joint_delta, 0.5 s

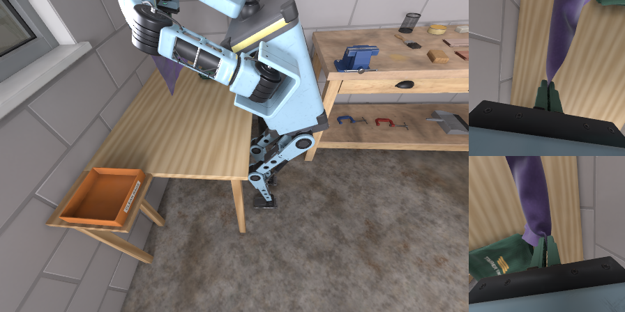R joints 138 49 -88 91 -84 98 -47, 559 -299 1147, 25 0 -97, 97 0 25, 5. L joints 144 6 -96 71 -73 83 -25, 558 -42 1152, 26 -14 -96, -97 0 -26, 2. Torso joints 416. Base. Camera 49 820 1481, 14 -62 -77, -99 -12 -8

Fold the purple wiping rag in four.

R500501500502498499501536 L500500500501500500500498 B500500500
